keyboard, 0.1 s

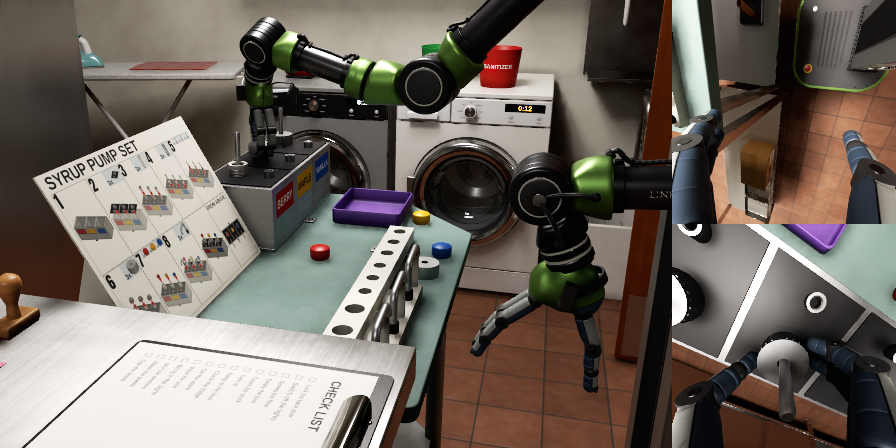R -164 377 1518, 1 100 -2, 33 -2 -94, 52, tips 0 -35 145, 12 33 146, -12 35 147. L 254 494 820, -24 97 6, 93 25 -26, 126, tips 0 75 145, 12 -74 147, -12 -74 147. Base. Camera 1340, 0 34 94, 100 1 0

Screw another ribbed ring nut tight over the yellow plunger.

R> a1 q4 x3 index 0 -3 0 middle 0 -3 0
